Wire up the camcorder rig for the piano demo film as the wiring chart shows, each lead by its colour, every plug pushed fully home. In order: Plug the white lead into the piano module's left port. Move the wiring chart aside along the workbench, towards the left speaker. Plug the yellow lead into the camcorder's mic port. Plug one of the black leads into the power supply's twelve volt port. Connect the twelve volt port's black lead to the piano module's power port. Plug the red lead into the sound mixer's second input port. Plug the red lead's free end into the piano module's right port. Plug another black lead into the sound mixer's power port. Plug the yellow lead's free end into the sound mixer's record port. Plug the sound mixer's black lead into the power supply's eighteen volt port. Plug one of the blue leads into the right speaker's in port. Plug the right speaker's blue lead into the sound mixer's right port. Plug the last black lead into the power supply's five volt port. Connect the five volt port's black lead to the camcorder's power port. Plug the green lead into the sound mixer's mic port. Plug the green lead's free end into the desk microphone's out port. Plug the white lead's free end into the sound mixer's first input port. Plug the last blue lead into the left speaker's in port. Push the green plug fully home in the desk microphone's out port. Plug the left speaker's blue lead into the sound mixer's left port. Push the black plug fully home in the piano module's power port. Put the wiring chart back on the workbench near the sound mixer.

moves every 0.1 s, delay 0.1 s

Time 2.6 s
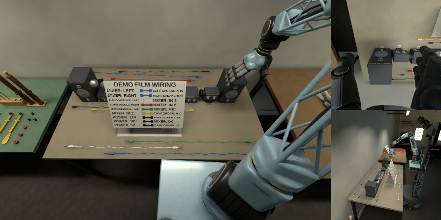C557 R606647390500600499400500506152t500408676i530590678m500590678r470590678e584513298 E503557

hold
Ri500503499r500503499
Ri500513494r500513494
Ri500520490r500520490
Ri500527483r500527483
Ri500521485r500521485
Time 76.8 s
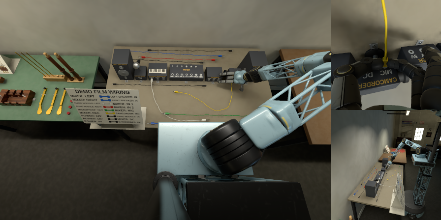C569 R633763416481588542402478502005t500483656i530595676m500511661r470594676e654603329 E500569

hold
R499500506
hold
hold
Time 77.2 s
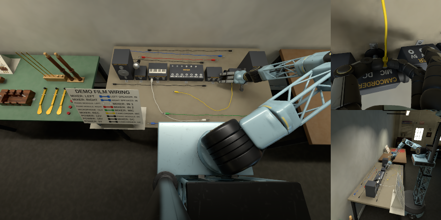C569 R633763416481589542402478502005t500483656i530595676m500511661r470594676e654602329 E500569

hold
R499501506
R499501507
R499501508
Rt500517490m500470478
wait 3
R499500504
R499500501t500513493m500476485
Rt500505498m500491496
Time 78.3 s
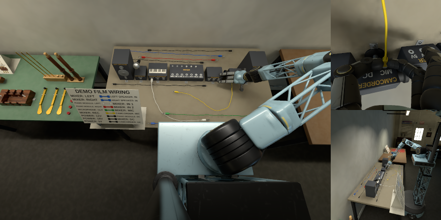C569 R633763416481588543402478502005t500483656i530595676m500511661r470594676e654602329 E500569

Rt500500499m500499500
Rt500499500m500501500
hold
Rt500499500m500501500
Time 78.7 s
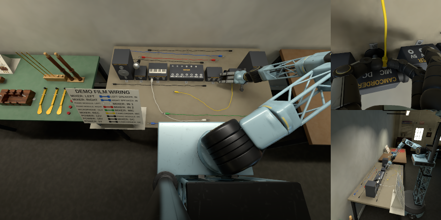C569 R633763416481588543402478502008t500481657i530595676m500512661r470594676e654602329 E500569

Rt500498500m500503500
Rt500494500i500510495m500508499r500510495
Rt500494501i500517491r500519489
R500500499t500495501i500517490m500504499r500520488
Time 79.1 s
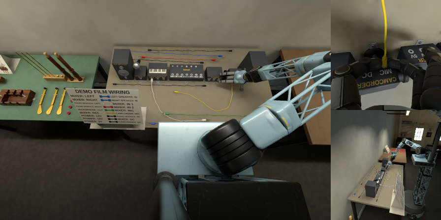C569 R633763416481588542402478502017t500477657i530600674m500517661r470600674e654602329 E500569

Rt500499501i500516489r500518488
R501497497t500502501i500513490r500512491
R501493495t500503500i500510492r500508494
R499488490498501501500t500503500i500506495
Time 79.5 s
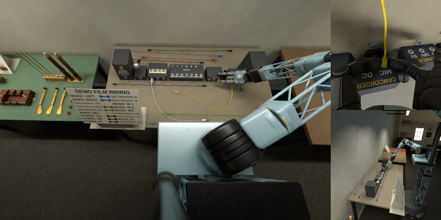C569 R633763415481589542402478502021t500475658i530618662m500520660r470620661e654602328 E500569

R497485486497503501500t500499500m500502500r500502498
R492483484494506501500t500499500
R487483482492509502500m500502500r500501499
R481486484490512502500r500504496
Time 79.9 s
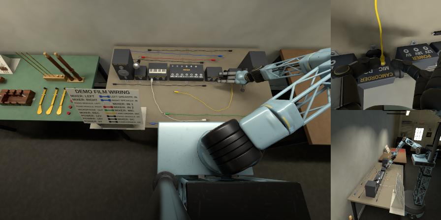C569 R631756409482591538403477510022t500476658i530624657m500521660r470621660e650589330 E500569

R475490485488514502500
R469493487487514501500
R465495487487514500500
R463496487488514500500
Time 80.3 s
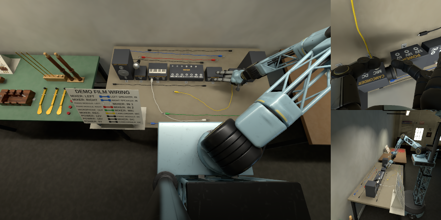C569 R620752402486596526408478533022t500476658i530624657m500522660r470622660e632577346 E500569

R462497487489514500500
R461498487489514499500
R461499488489514498500
R461499489489514498500e433490534
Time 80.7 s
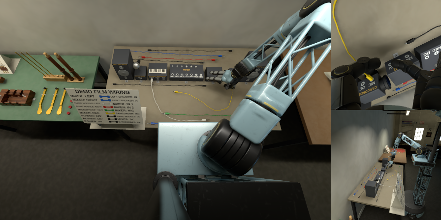C569 R604751396491599514418485555022t500476658i530624657m500522660r470622660e608570361 E500569

R463499489490513498500e435493529
R464499488490513497500e435495525
R463499489490513497500e435497522
R461498488490514496500e434498519
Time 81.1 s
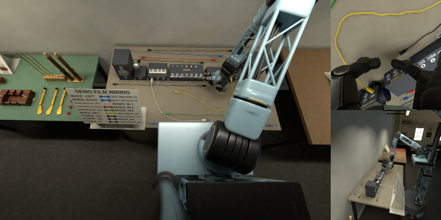C569 R589751390495600501430496572022t500476658i530624657m500522660r470622660e583568371 E500569

R460498488490514496500e434499515
R459498487491514495500e436501511
R458498487491514495500e439501507
R457497487490514494500e440501504
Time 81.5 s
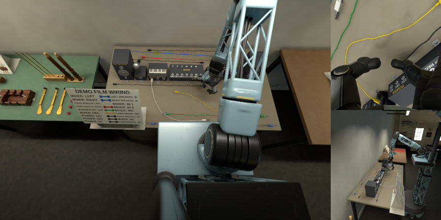C569 R572750384501599488448511585022t500476658i530624657m500522660r470622660e557567376 E500569

R456496486490514494500e442502501
R455495486491514493500e442504499
R455496486492514493500e440504496
R456497486492513493500
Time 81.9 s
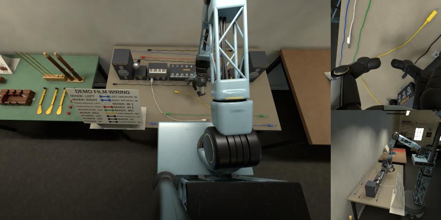C569 R555748379505597476466525591022t500476658i530624657m500522660r470622660e539568376 E500569

R458499486492513492500
R461502487492513492500
R468507490494512493500
R476509492495509494500
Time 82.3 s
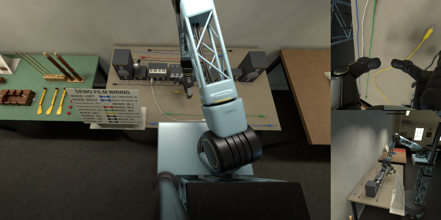C569 R536748372511592462491539592022t500476658i530624657m500522660r470622660e510574372 E500569

R486509495496507495500
R493507498497504497500
R497504499
R500501500
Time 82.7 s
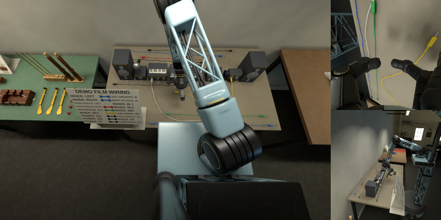C569 R531751370513589456502544590022t500476658i530624657m500522660r470622660e504579371 E500569

hold
hold
R501507500
R501514500
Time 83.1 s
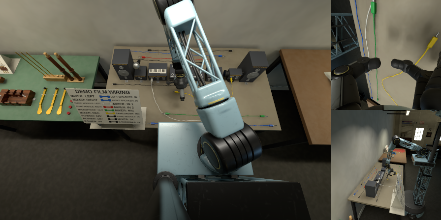C569 R530752370513589456502544590022t500476658i530624657m500522660r470622660e504580372 E500569

R501520500
R501521501
R501519500
R500515499
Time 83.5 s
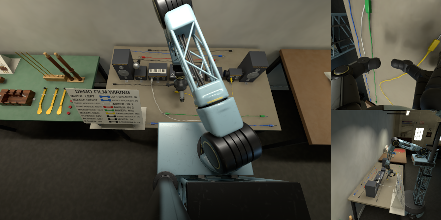C569 R531760370513589456502544590022t500476658i530624657m500522660r470622660e504588375 E500569

R500510497
R500505494
R500501487
R501500480
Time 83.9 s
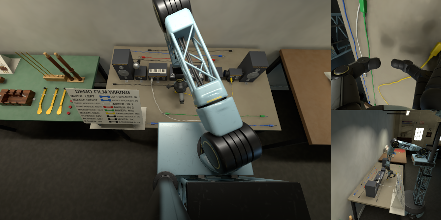C569 R531764369513589456502544590022t500476658i530624657m500522660r470622660e504590375 E500569

R501499477
R500499476
R500500476
R501500476
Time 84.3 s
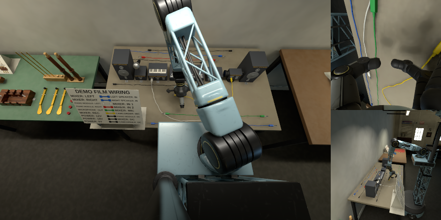C569 R531764359513589457502544590022t500476658i530624657m500522660r470622660e504588375 E500569

R501500476
R500500476
R500498481
R501495487
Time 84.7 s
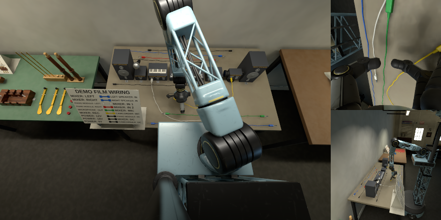C569 R531764348513589456502544590022t500476658i530624657m500522660r470622660e505587375 E500569

R501487495
R501479502e497481492
R500478504
R500483503
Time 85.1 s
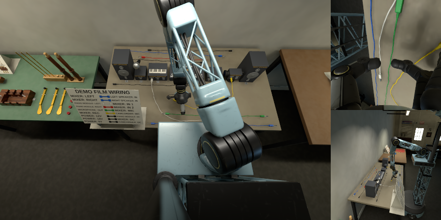C569 R531757347513589457502543590022t500476658i530624657m500522660r470622660e504580372 E500569

R500490502
hold
hold
hold
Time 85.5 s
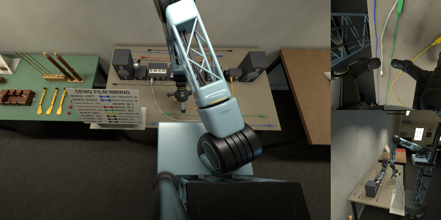C569 R531754348513589456502544590022t500476658i530624657m500522660r470622660e504578371 E500569

R500497501
R501492503
R503486506
R506481510
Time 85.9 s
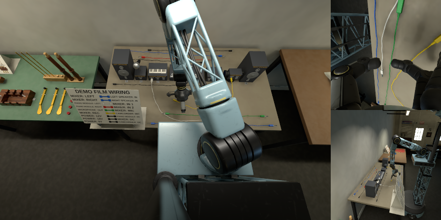C569 R531752348513589456502544590022t500476658i530624657m500522660r470622660e504576371 E500569

R514480516
R522484521
R531492525
R539499526
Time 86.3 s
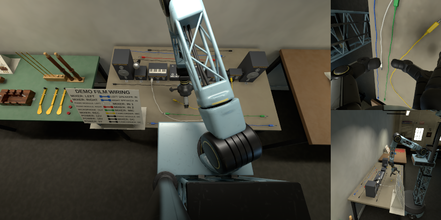C569 R538744356513589457502544590022t500476658i530624657m500522660r470622660e511570370 E500569

R543505526
R544507526
R544506526
R544504525e524513511
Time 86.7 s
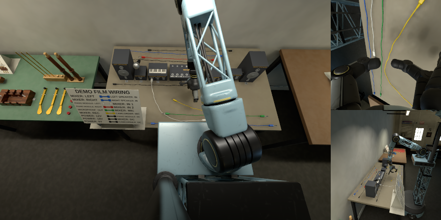C569 R557746367512589456502544590022t500476658i530624657m500522660r470622660e523575376 E500569

R545502525
R543500525
R542501524
R538503521
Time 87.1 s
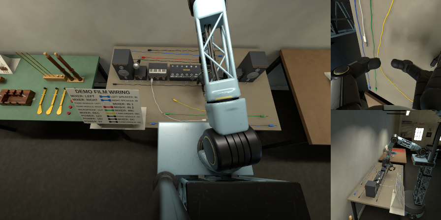C569 R576747378512589456502544590022t500476658i530624657m500522660r470622660e535579380 E500569

R530507516
R522510512
R513509508
R506507504
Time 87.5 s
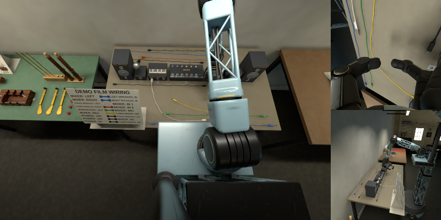C569 R587750385512589456502544590022t500476658i530624657m500522660r470622660e542584382 E500569

R501504500
hold
hold
hold
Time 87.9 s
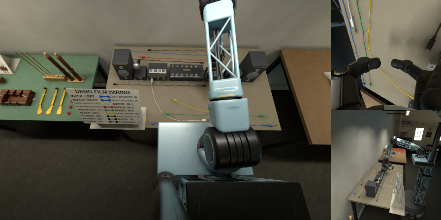C569 R588751385513589456502544590022t500476658i530624657m500522660r470622660e542585383 E500569

R500507500
R501515500
R501521500
R501523500
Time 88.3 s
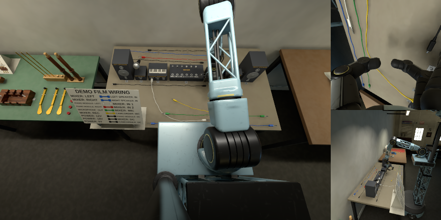C569 R588757386513589456502544590022t500476658i530624657m500522660r470622660e543590384 E500569

R500520500
R500516499
R499510496
R499505492
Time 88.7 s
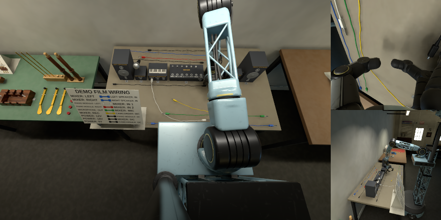C569 R588764385513589456502544590022t500476658i530624657m500522660r470622660e544597386 E500569

R498501486
R497500479
R496500476
R496500475e494497499
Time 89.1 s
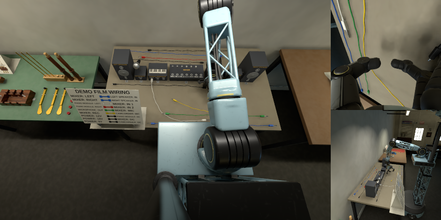C569 R587764377513589457502543590022t500476658i530625656m500522660r470622660e544594385 E500569

R496500475e494497499
R497499475e498496499
R497499475e500496499
R497500476e500497499
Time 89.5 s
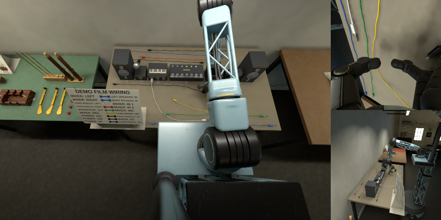C569 R586764366512589457502543590022t500476658i530625657m500522660r470622660e543593385 E500569

R496499480e500497499
R497496485e500496499
R499487493e498488497
R500479501e497480494
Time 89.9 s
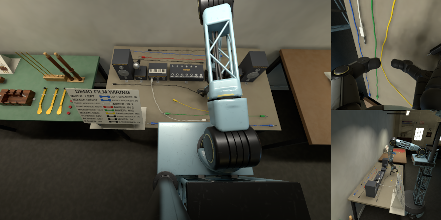C569 R584762360513589457502544590022t500476658i530625657m500522660r470622660e542590384 E500569

R500477505e497481494
R500482504e496485495
R500490502e498492497
Re499499499
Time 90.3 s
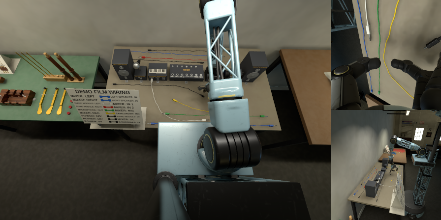C569 R584754361513589457502543590022t500476658i530625657m500522660r470622660e541582382 E500569

hold
hold
R500497501500501499500
R499493503
R498491505502502497500
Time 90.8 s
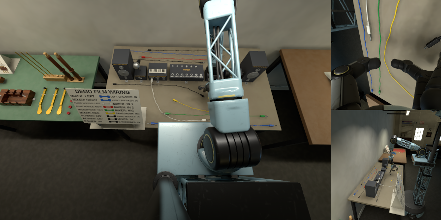C569 R584753362513589456503544590022t500476658i530625657m500522660r470622660e540581381 E500569

R498491508504504495500
R496495511506507492500
R496499514508509490500
R494506516509509489500
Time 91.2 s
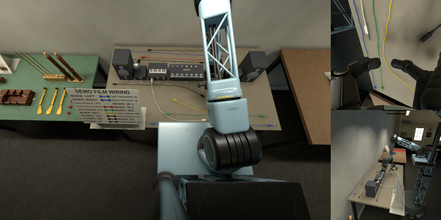C569 R583750366518591461514536592022t500476658i530625657m500522660r470622660e531579380 E500569

R494511518510510488500
R493513519511510488500
R492512521511510489500
R491513521512510490500
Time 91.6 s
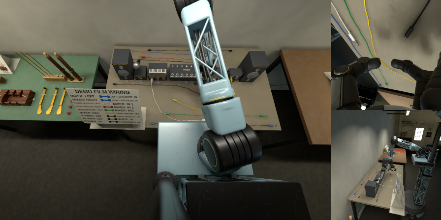C569 R581755374528592471533519592022t500476658i530625657m500522660r470622660e515587378 E500569

R492513521512510490500
R493513517511508491500
R495512513509506493500
R497510507506504496500
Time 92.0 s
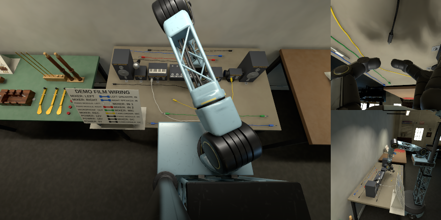C569 R578760382537591481547498588022t500476658i530625657m500522660r470622660e501596375 E500569

R499508503504503498500
R500504502
R500501500501500499500
R500500500
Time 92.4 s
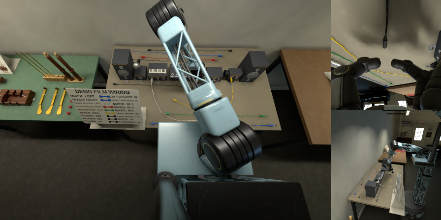C569 R578763384539591484551493586022t500476658i530625657m500522660r470622660e499598375 E500569

hold
R500501500
R499504500
R498508501500501500500
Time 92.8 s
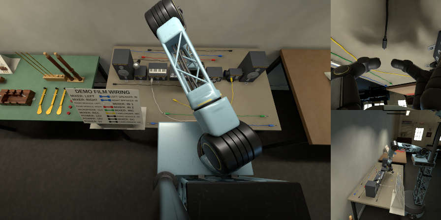C569 R578763384540590485550492586022t500476658i530625657m500522660r470622660e498600375 E500569

R498513502500502500500
R498518503500502500500
R498522502500502500500
R497522502500502500500
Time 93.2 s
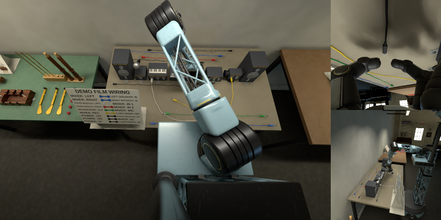C569 R577770385540590483553492585022t500476658i530625657m500522660r470622660e497607376 E500569

R498519501
R499514501
R500509500501500501500
R500505500
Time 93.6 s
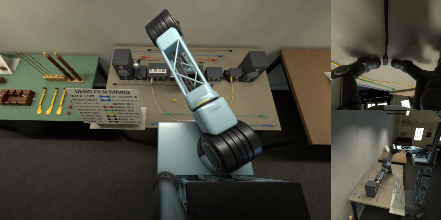C569 R576777385540590482554493584022t500477657i530625657m500522660r470622660e498613377 E500569

Rt500499502
hold
Rt500498503
hold
